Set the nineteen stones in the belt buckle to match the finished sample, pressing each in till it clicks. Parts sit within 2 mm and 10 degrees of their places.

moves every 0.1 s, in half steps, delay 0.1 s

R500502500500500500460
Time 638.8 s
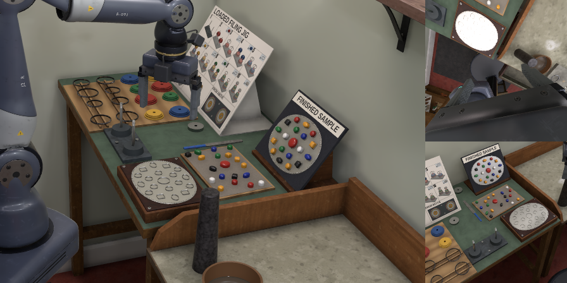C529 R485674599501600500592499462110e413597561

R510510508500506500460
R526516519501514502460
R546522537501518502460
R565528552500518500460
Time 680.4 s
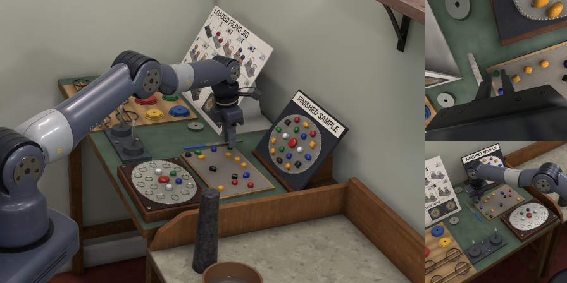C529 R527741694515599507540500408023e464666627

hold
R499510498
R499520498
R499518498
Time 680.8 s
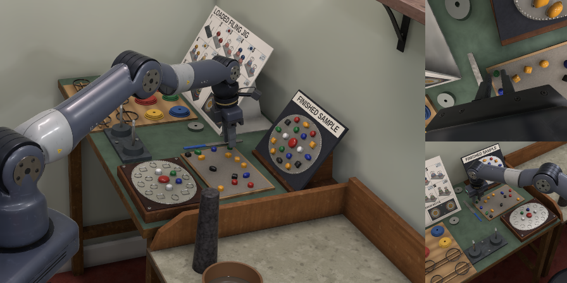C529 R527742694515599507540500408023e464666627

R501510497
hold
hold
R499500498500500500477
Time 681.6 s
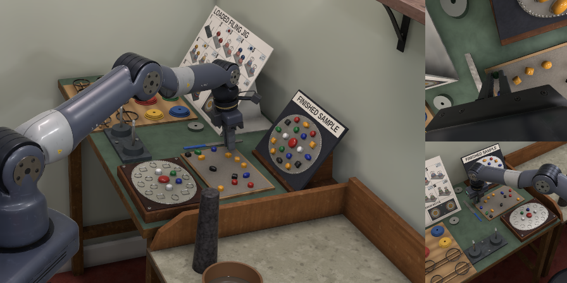C529 R527744694515599507540500408014e465667627

R500484500
R495472496
R478466476
R459468453
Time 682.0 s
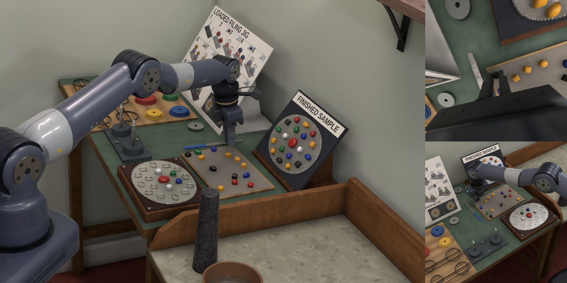C529 R526740693515599507540500408014e464665627

R442470433
R432476420500500500500
R426482414
R426488414
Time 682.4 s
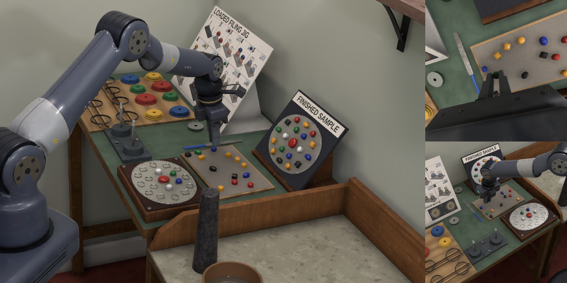C529 R514734679516598508540501408014e457640619

R426494414
R426496414
R424498415
R424500415
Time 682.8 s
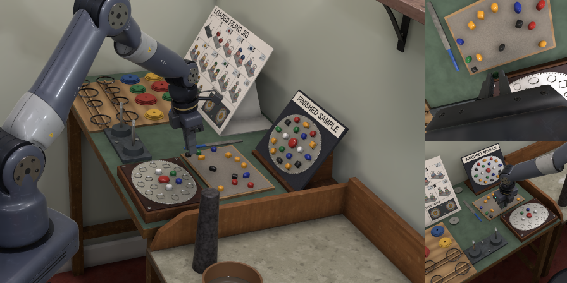C529 R497732661516598508540501409014e448623608

R426502414
R431502418
R435508425
R442510433
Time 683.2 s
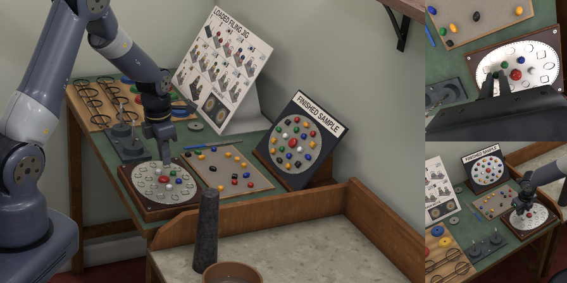C529 R482732643516598508541500409014e439612598

R458514451
R476516473
R490514487
hold
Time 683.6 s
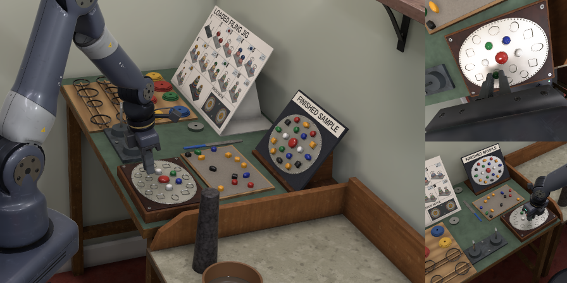C529 R473734635516599507540500409014e434608593

hold
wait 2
R500508500
R502510499
R503512501
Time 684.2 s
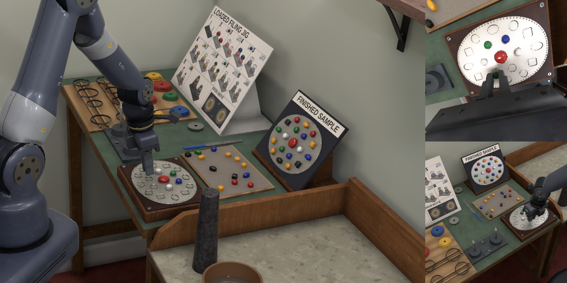C529 R473734634516599507540500409014e434608593

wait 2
R499506498
hold
R499510498
R498516497
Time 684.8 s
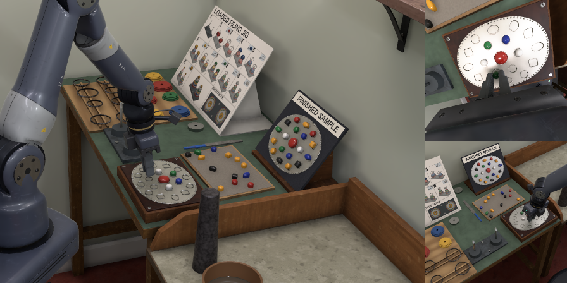C529 R474734635516599507540500409014e435608593

R496520498
R496522498
R499520498
R502518499
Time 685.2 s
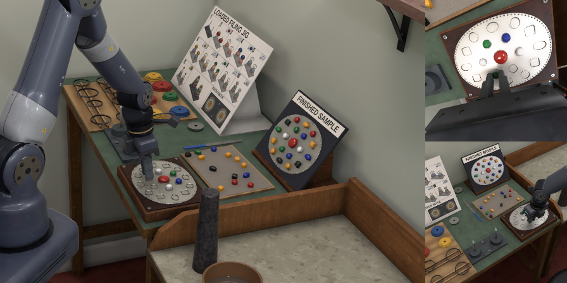C529 R473737634516599507540500409014e436609595

R499516498
R498514497
hold
hold
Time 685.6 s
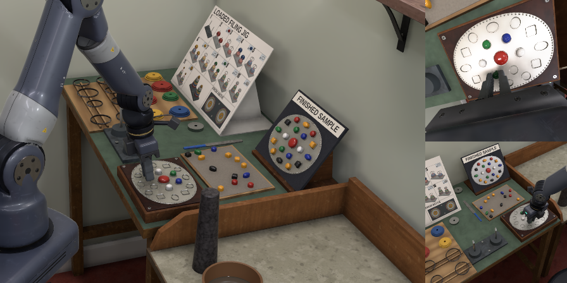C529 R474738635516598508540500409014e436610595

R499512498
R499510498498500501514
R499510498500500500506
R499510498500500500500
hold
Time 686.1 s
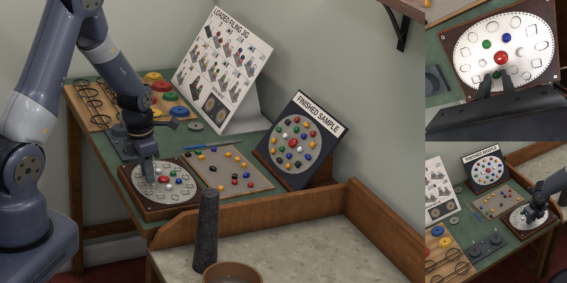C529 R473738634516598507540500409028e436610596

hold
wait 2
R500506500
R500504500
R500492500
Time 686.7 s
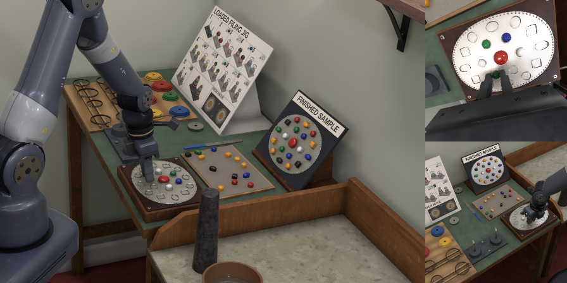C529 R473738634516598507540500408020e436610596

R504482502
R518486522499500503500
R533494543499500506500
R546504563497500507500
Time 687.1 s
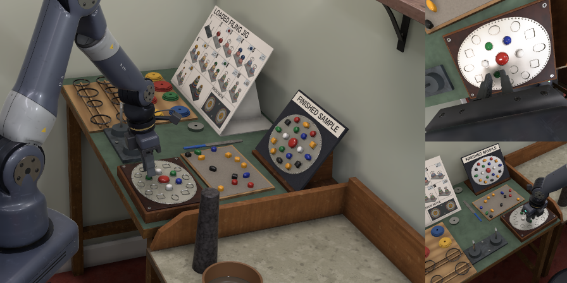C529 R475735636515599507540500408020e436609594

R555506574497500507503
R557508577498500504500
R559506576498500504500
R557506577499500506500
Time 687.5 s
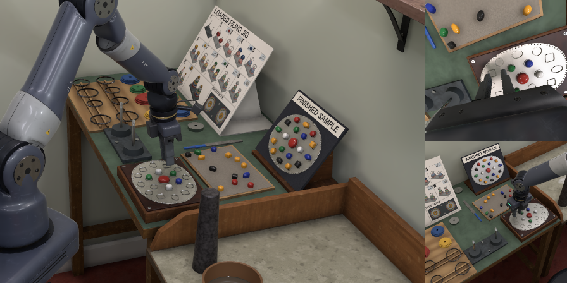C529 R486734652511599505540500408023e443617603

R559508576499500506500
R559512576499500506500
R557514577499500506500
R556518576499500506500
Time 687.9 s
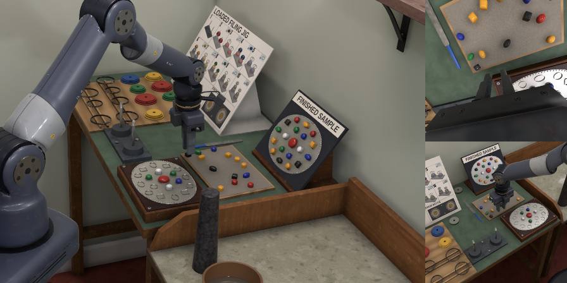C529 R499735668506600502540500408023e452629613

R556522576499500506500
R551520567499500506500
R540522553
R528520537501500502500
